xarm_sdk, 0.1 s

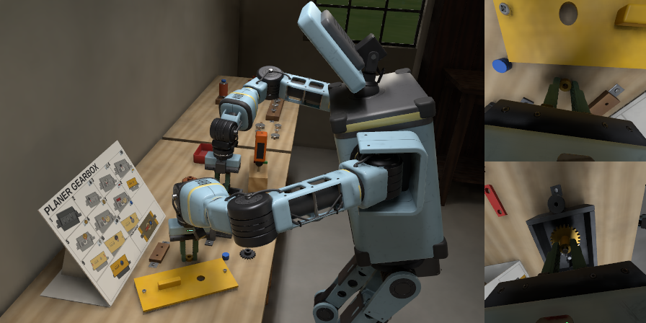R 471 -43 99, 0 0 -100, -100 0 0, 20. L 512 222 13, 0 1 -100, 92 38 1, 22. Base. Camera 231 1200 815, 13 -89 -44, -99 -16 4
right.set_servo_cartesian([471.4, -43.0, 99.3, -179.8, -0.1, -89.9])
right.set_gripper_position(156)
left.set_servo_cartesian([512.5, 222.0, 12.5, 179.6, -0.3, 112.6])
left.set_gripper_position(169)
base.move(0.0, 0.0, 0.0)

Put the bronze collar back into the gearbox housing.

right.set_servo_cartesian([471.4, -43.0, 90.3, -179.7, 0.0, -89.9])
right.set_gripper_position(1)
left.set_servo_cartesian([512.4, 222.0, 12.5, 179.5, -0.3, 112.6])
left.set_gripper_position(0)
base.move(-0.2, 0.0, 0.0)
